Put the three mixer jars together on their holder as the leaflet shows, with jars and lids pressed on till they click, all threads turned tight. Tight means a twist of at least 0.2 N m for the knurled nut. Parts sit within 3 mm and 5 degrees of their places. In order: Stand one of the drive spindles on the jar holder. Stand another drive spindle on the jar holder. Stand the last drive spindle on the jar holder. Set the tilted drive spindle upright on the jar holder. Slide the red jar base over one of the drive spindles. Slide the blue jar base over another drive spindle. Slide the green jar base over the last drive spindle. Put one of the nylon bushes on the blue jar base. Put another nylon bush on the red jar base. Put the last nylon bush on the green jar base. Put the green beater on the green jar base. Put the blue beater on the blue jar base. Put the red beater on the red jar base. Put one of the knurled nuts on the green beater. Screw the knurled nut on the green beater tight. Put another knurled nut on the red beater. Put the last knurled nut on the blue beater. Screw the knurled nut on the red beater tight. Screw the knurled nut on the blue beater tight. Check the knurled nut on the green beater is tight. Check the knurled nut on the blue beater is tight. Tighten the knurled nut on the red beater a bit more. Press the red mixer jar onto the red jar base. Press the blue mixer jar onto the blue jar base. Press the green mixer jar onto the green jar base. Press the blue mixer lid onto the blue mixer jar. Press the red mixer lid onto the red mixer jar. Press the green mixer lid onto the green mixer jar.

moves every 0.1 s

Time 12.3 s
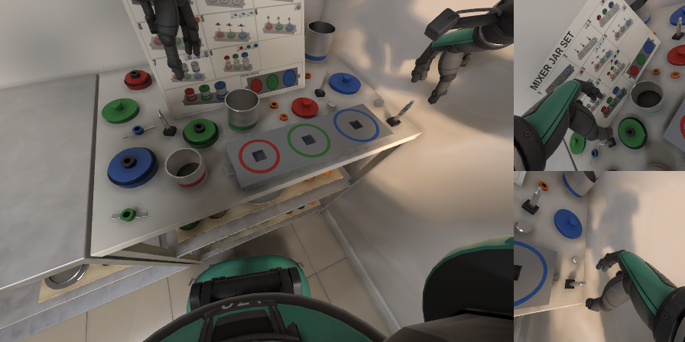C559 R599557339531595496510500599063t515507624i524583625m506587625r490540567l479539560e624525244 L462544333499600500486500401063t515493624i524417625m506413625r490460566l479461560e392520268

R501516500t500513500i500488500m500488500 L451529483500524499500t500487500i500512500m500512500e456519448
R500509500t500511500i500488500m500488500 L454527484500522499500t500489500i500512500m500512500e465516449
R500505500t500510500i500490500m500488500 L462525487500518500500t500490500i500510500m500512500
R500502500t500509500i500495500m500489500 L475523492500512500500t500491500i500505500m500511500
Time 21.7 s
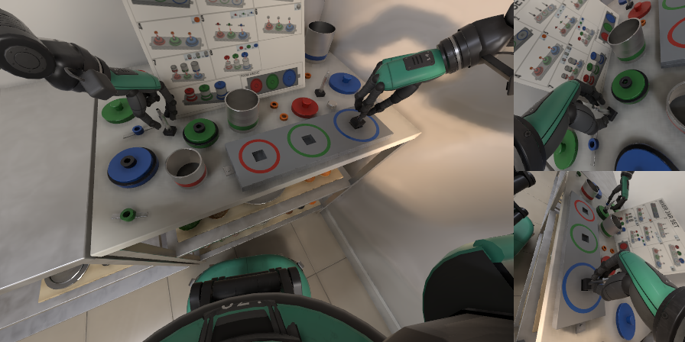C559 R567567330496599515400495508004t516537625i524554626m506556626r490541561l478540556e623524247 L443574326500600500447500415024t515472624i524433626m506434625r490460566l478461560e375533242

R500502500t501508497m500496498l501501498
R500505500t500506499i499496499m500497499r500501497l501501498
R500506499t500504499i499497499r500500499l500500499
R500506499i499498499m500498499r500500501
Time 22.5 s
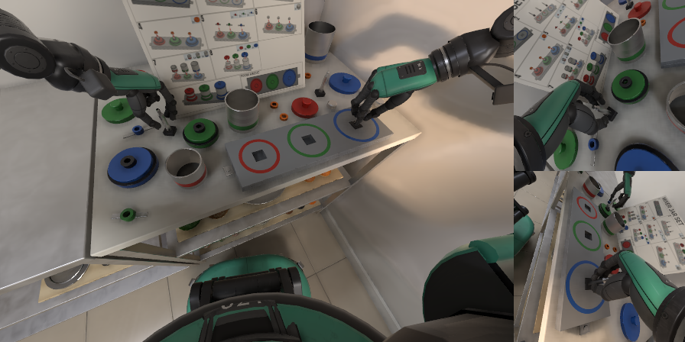C559 R567571330496599515400495508004t515536625i524554625m507556626r490541561l479539555e623525247 L443574326500600500447500415024t515472624i524433626m506434625r490460566l478461560e375533242

Rr500500502l500500502
hold
Rt500502500m500499500 Lt500499501i500504500m500502501
R500500500500499500500t500501500i500499500 L501500499500499500500t500496501i500506500m500504501
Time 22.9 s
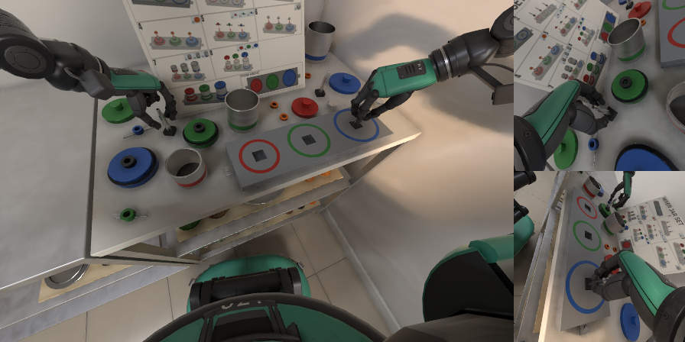C559 R567571330496599515400495508005t515536625i524554626m507557626r490541563l478540557e623525247 L443574326500600500448500415022t515472625i524435626m506435626r490460566l478461560e375534242

R500500500500498500500t500499500i500501500m500501500r500500499l500500499 L501500499500498500500t500496500i500506500m500505500
Lt500494500i500506500m500506500
Rt500498500i500502500m500502500 Lt500494500i500506500m500506500
Rt500497500i500503500m500503500
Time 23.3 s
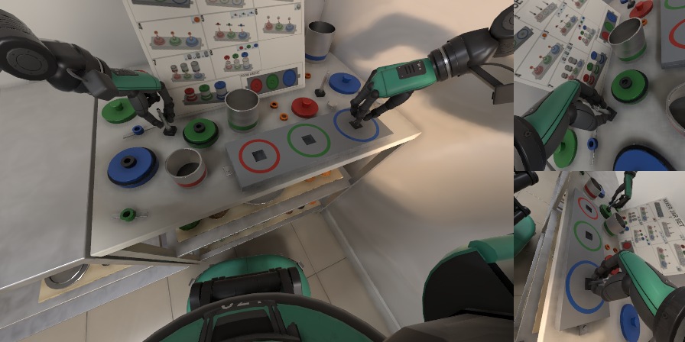C559 R567571330496599515400495506009t515534625i524556626m507559626r490541562l478540556e623524247 L443574326500600500449500414008t515466625i524443626m506442626r490460566l478461560e375534242

R500497500t500494500i500508500m500506500r500500501l501500501 Lt500498499i500503499m500502499
R500486499t500493499i500510499m500508499r500500502l501500502 Lt501493497i499505498m500503498r500499499l501500499
R500473500 Lt501489496i499506497m500504497r500500497l501500497
R500464501i500504500m500503500r500500502l500500502 Lt501489496m500504498
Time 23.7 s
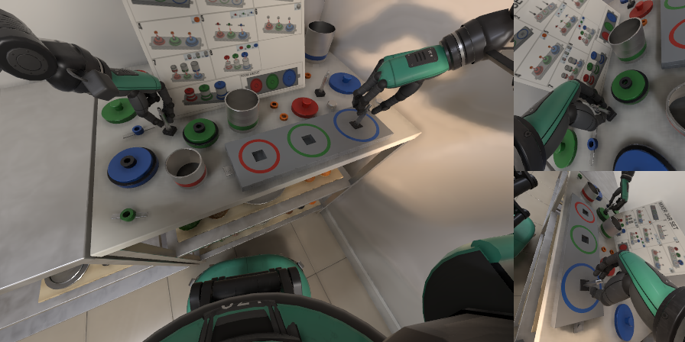C559 R567566330496599515400495506023t515528624i524565625m507566625r490541564l479539558e623524247 L443574326500600500449500414004t515464624i524444625m506446624r490460564l479461559e375534242

R499462503t500499500r500500502 Lt502490497i498507498r500500497l501500497
R494472512498501499500 Li498508497r500500497l501499497
R489484524496502499500r500499501l500500501 Lt503492498
R483495538495503499500e480473540 Li498509497r500500497l500500498
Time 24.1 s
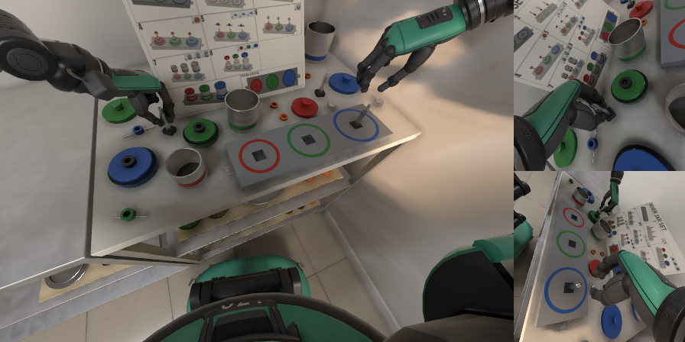C559 R564554337497599511400496508025t515527624i524567626m507567626r490540566l478539559e621518254 L443574326500600500449500414002t514462623i524443625m506447623r490460560l479460555e375534242

R478501549495504499500e472471548 L500498500499499500500t503491497l500500498
R476503555495505499500 L501486500r500499497l500500498
R476504555495505499500 L503473499500498500500e500490503
R479503549496504499500 L512464496500495500500m500502500l500499498
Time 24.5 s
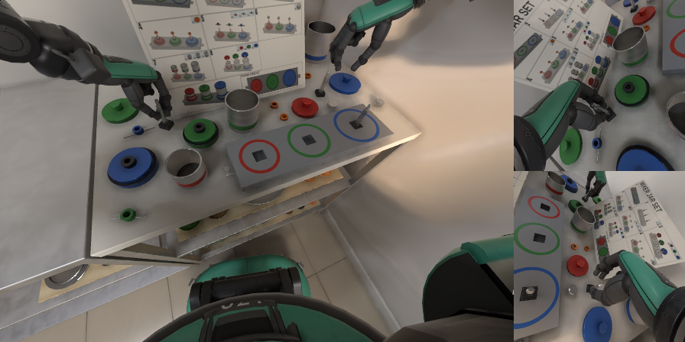C559 R554555359499600503401499515025t515527624i524567626m507567626r490540566l478539560e606508276 L444567326500600500452500412002t514462623i524443626m506447623r490459557l479460552e375532243

R483504539497503499500 L523463491500491500500t503490497i498510496m500502499r499499499
R489509524498502499500 L538473485500488500500t504489496m500503498
R495513513 L549485481500487500500t504487496i497511496m500503498r500499499l500499499
R499512505 L556495479500487500500t504486495i497511496r500498499e524495539
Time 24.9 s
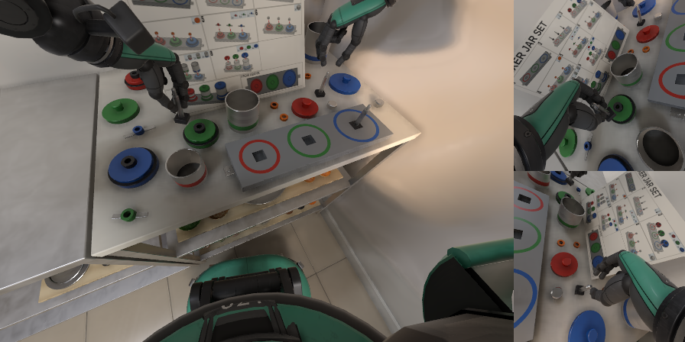C559 R550558368500600500401500517025t515527624i524567626m507567626r490540566l478539560e594509287 L458557320500600500465500406001t515462623i525444626m506449622r490459556l478459551e380529252

R501508501 L559500478500488500500e532494544
L560502478500488500500i497513495e539495547
L559502478500488500500e548495547
L555502479500488500500e551494542
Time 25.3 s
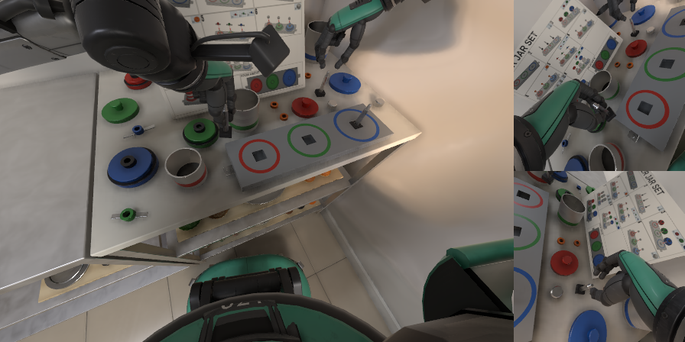C559 R550560369500600500401500517025t515527624i524567626m507567626r490540566l478539560e594510287 L486558310500600501485501401000t515461623i525443626m506449622r490457556l478458551e396526271

L550502480500490500500e551494535
L539505485500493500500e542497524
R500500500e501504501 L527508490500496499500t505488496m500501500e529501514
L513510495500498499500
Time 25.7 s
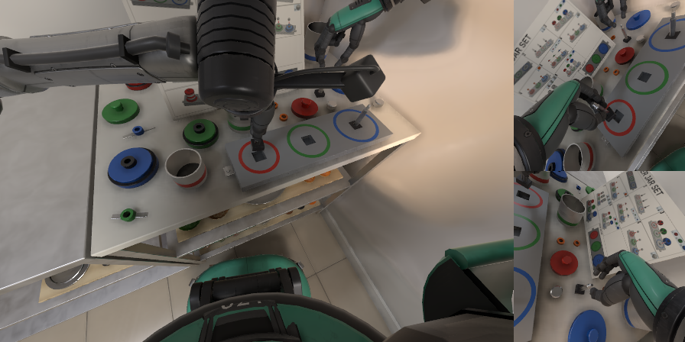C559 R550561369500600500401500517025t515527624i524567626m507567626r490540566l478539560e594511287 L500560305501600501494501400000t515461623i525443626m506450622r490457556l478458551e413525282

L504511497
L500508499
L500506500t504489497i497511496m500499501
Lt504490497
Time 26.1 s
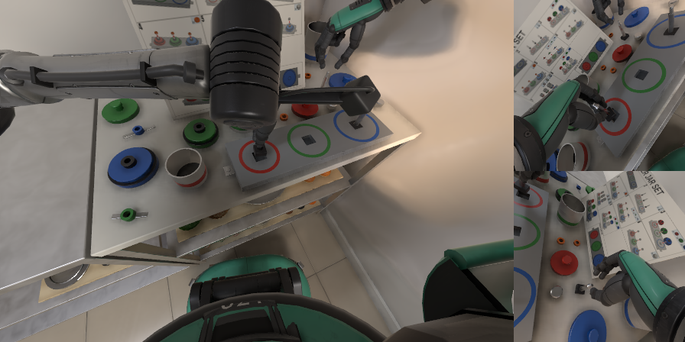C559 R550561369500600500401500517025t515527624i524567626m507567626r490540566l478539560e595511287 L501564304501600501494501400000t515461624i525443626m506449623r490457556l478458551e414527283

hold
Lt504493498i497510497m500499501
Lt504494499i497509497m500498501
R500501500 Lt503496499i498508497m500497501
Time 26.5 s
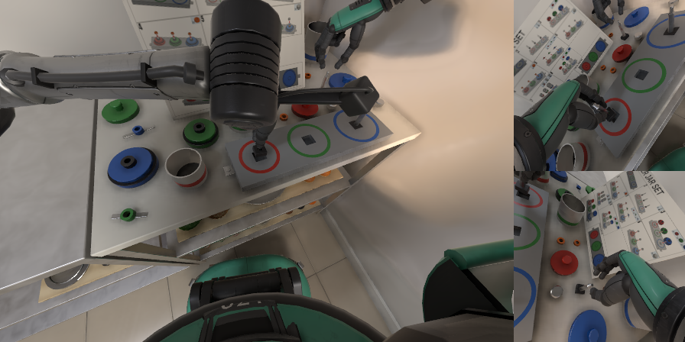C559 R550561369500600500401500517025t515527624i524567626m507567626r490540566l478539560e595511287 L501564304501600501494501400002t516463624i524443626m506448624r490457556l478458551e414527283

R500509500 L499500499500498500500t502497499i499507497m500496501r500500501l500500501
R501518500499500501500 L499501499501497499500t501497499i499505498r500501502l501501502
R501523499 L500502498502496499500t501497499m500499500r500501503l501501503
R501523499500500500500 L500502499502496500500t501493498i499506498m500502499
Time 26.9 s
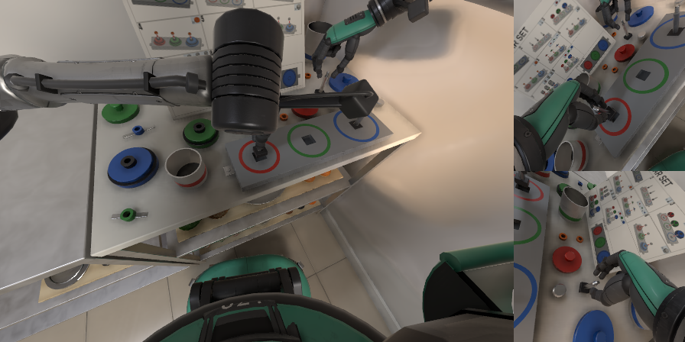C559 R550568368500600499401500517025t515527624i524567626m507567626r490540566l478539560e595514288 L501564304502600503499503400005t516465625i524444626m506445624r490458558l479459553e415527283

R500520500 L500501499502496500500t502489496i498508497m500504498r499500500l500499500
R500516500 L500500499502496499500t502487496i498509497r500499498l500499499
R499509500 L500501499502496499500m500503499l500499498
L500501499502496499500t503487495i498511496r500499498
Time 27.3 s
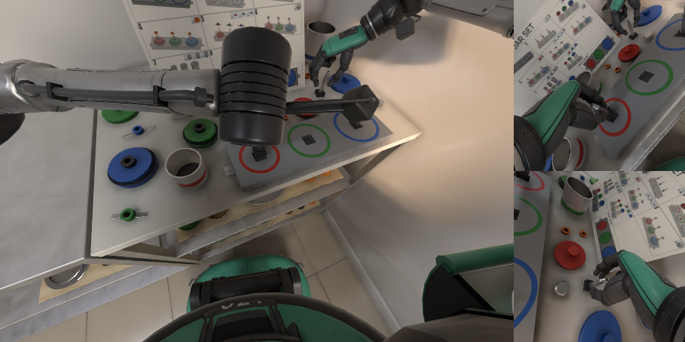C559 R550574369500600500401500517025t515527624i524567626m507567626r490540566l478539560e595517288 L501565304502600505505505400002t515462624i524443626m506448623r490457557l478458552e416528283

L500501498502497499500t503490497i498510496m500501500e502495501
Re500497500 L499501498502497500500t502494498i498508497m500499500e501491501
L499501499502496500500t502495499e502490501
L500500499502496499500e503490500
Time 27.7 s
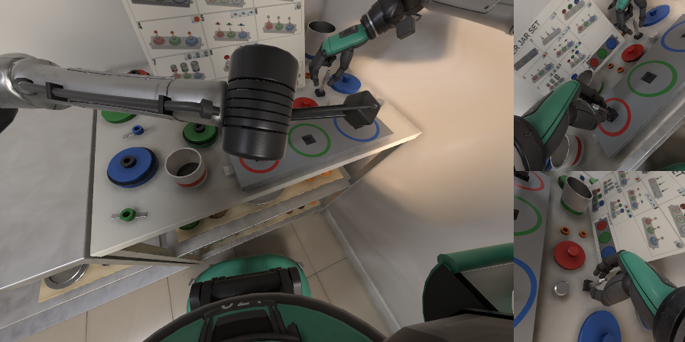C559 R550574369500600500401500517025t515527624i524567626m507567626r490540566l478539560e595516288 L501566303503600509510508401003t515463624i524443626m506448623r490457556l478458551e417525284

R500500499 L500501499502496499500m500499501
L500501499502497500500e503492501
L499501499501498500500e502493501
Lt503495498
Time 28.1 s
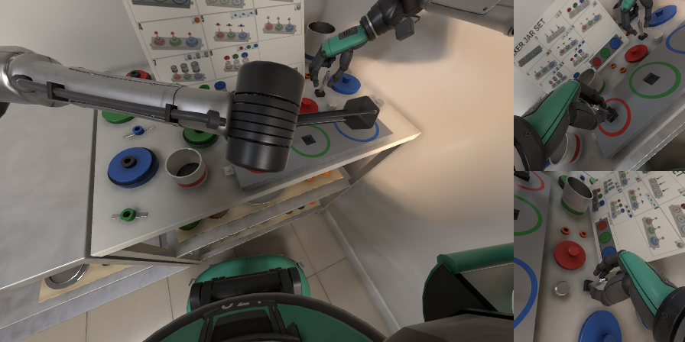C559 R550574369500600500401500517025t515527624i524567626m507567626r490540566l478539560e595516288 L501566303503599511514510402003t515463624i524443626m506447624r490457556l478458551e418522284

L500500500i499506498r500501501
Lt503496499l501501501
Lt502494499i498507498
Lt502491497i498508497m500501499
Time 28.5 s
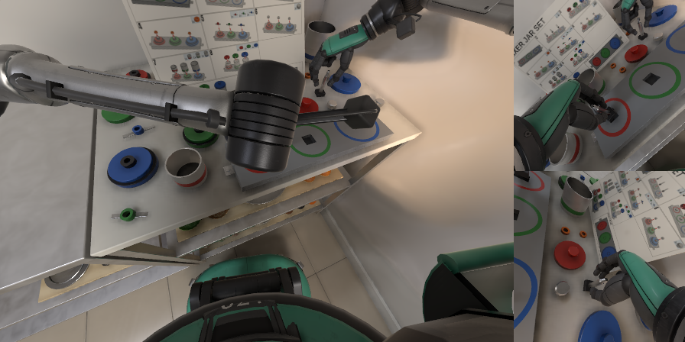C559 R550574369500600500401500517025t515527624i524567626m507567626r490540566l478539560e595516288 L501566303503599511514510402004t515464624i524444626m506447624r490458557l479459552e418522284

L500499500500501500500r500499499l500499499
L500499500499502501500t502491497m500502499
L500499500498503501500i498509497
L501499501497504501500t503489497i498510497m500502500r500500499
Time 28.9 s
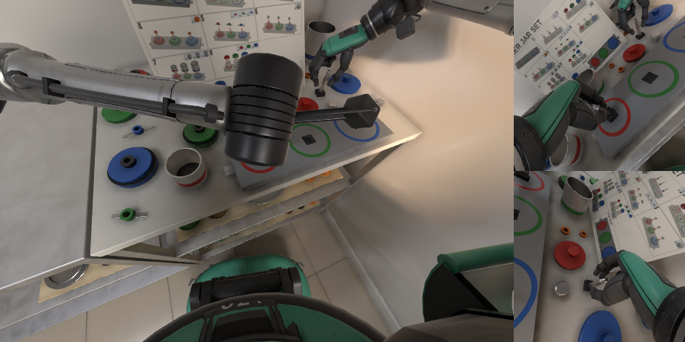C559 R550574369500600500401500517025t515527624i524567626m507567626r490540566l478539560e595516288 L501566303502600509510509401003t515463624i524444626m506448623r490457556l478458551e417522284

L500499501497504501500
L500499501497504501500
L500500500498503500500t503492498i498508497
L500500500t502495498i498507497m500499500
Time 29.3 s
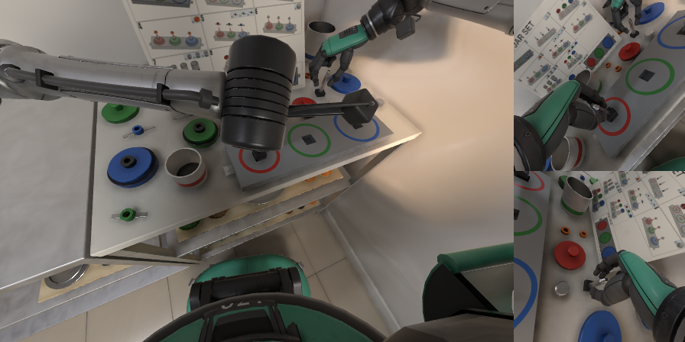C559 R550574369500600500401500517025t515527624i524567626m507567626r490540566l478539560e595516288 L501566304502600505505505400002t515463624i524444626m506448624r490457556l478458551e416522283

Lt502496499i498506498r500500501l500501501
Lt501496499i498505498m500498501r500501502l501501502
Lr500501503l501501503
hold
